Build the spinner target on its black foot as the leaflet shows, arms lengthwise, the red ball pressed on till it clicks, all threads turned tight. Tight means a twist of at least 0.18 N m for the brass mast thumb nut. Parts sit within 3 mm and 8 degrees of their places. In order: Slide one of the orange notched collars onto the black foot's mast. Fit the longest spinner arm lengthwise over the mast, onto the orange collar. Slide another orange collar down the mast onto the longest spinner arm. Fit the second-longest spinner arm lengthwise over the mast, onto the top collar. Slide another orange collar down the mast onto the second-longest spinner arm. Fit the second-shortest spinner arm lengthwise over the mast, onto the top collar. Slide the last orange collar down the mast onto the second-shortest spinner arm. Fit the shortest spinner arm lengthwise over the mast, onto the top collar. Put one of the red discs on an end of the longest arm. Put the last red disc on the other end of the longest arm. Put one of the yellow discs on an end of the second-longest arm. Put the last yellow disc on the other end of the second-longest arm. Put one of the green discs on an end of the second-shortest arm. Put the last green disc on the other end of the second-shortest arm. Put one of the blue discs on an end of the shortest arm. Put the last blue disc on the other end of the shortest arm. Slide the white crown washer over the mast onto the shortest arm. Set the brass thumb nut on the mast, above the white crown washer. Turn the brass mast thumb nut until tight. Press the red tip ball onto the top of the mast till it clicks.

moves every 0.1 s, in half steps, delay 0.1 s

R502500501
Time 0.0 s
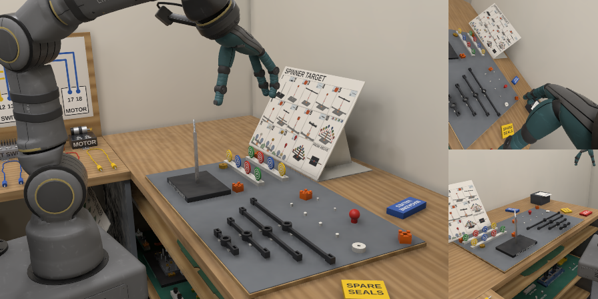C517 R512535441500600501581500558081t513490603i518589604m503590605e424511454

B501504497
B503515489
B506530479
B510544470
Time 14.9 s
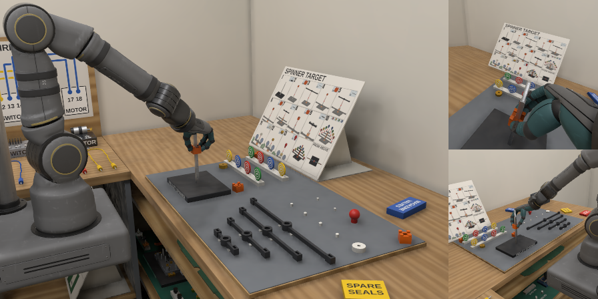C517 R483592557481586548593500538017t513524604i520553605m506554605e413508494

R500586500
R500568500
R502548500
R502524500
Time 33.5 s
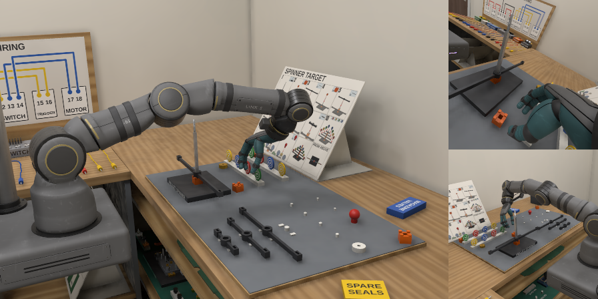C517 R517604553469593482449500586031t512517604i520561606m505561605e471554524

hold
hold
R490514497
R480528496
R473538493e477474526
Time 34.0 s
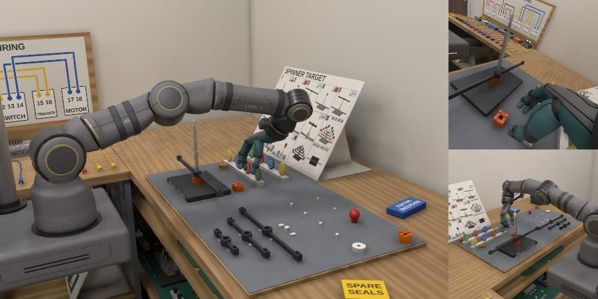C517 R517604553469593482450500586031t512517604i520561606m505561605e471553524

R471540489
R475536488
R481530490
R489518493
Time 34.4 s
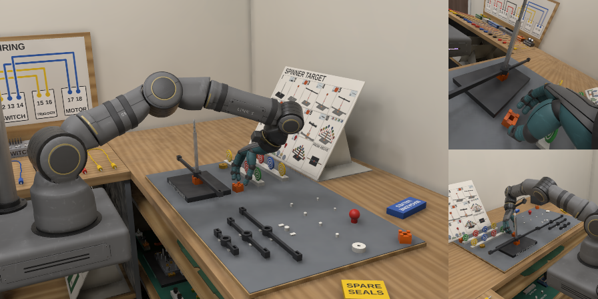C517 R512612551469593482450500586031t512517604i520561606m505561605e467549528

hold
hold
hold
Rt501504500i500496500m501498500
Rt501506500i500494500m501496500
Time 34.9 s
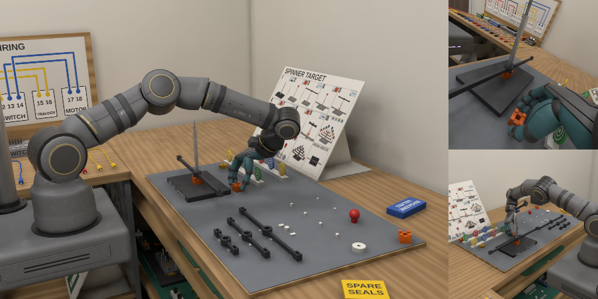C517 R510614551469593482450500586031t512517604i520561606m505561605e466548529

Ri500494500
Rt500505500i500494500m500496500
Rt500504500i500494500m500496500
Rt500499500i500499500m500496501
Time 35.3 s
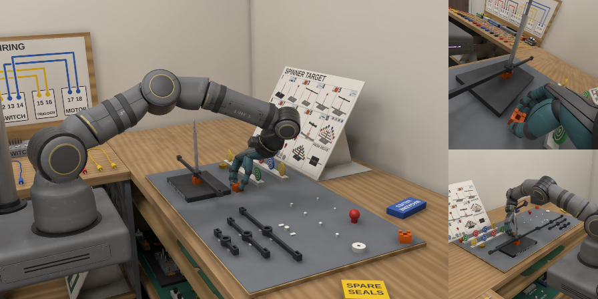C517 R510614551469593482450500586021t513523605i520555606m506557605e466548529

Rt500501499i500497499m499500500
Rt501509498i499494498m499498499
Rt501516496i499492498m499495498
Rt502520494i498490497m500493497
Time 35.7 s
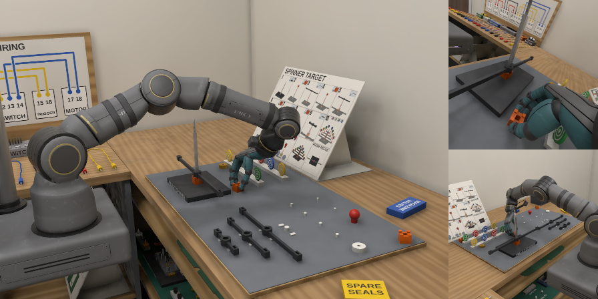C517 R510614551469593482450500586019t513522604i520553606m505555605e466548529

R500496500t502518494
R500480500t502518494i498489496m500492496
R498460500500504500500m500492497
R494444499500514500500
